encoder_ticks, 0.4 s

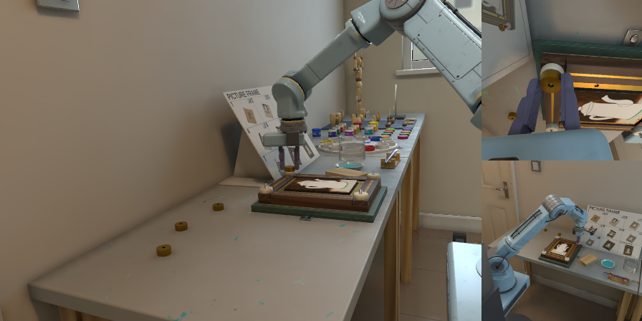R joints 54 45 36 90 -47 64 -132, 541 -293 67, 1 0 -100, -96 -27 -1, 25. Torso joints 397. Base. Camera 203 691 304, 44 -87 -20, -90 -43 -7
2660,2556,2457,3071,1512,2780,548,25,397,0,0,2048

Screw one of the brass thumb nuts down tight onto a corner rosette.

2581,2523,2338,3081,1628,2739,1044,0,397,0,0,2048
